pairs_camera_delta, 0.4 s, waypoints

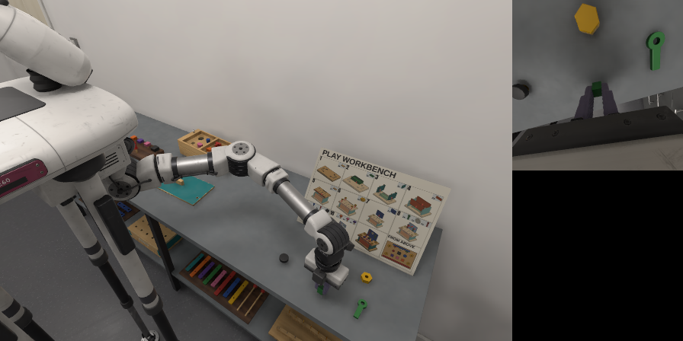R 196 347 838, 3 80 60, 75 39 -54, 16. Base. Camera 1651, -3 -80 -61

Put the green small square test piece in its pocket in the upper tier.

position x=-22 y=-81 z=-24 rotation rx=+0.0 ry=-0.6 rz=-0.6 grip=-7 | base forward=-1 left=+0 turn_left=+0.0
